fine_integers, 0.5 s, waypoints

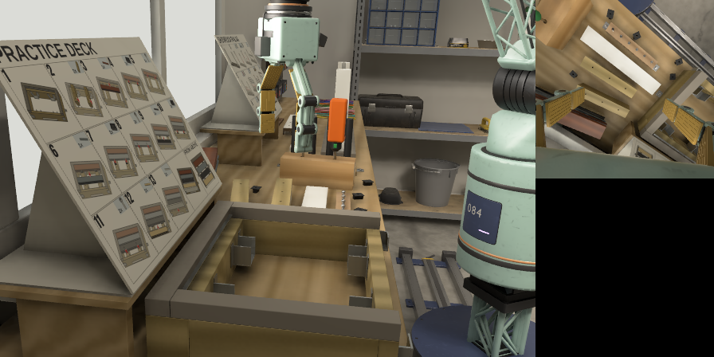R 754 68 170, 0 0 -100, 0 100 0, 176. Base. Camera 1155 1000 388, -35 -89 -28, -93 36 3
75358,6832,17035,-4,31411,1,17595,0,0,0

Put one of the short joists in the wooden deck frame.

74557,5137,15365,-5254,30971,0,13329,-9,-3,-2
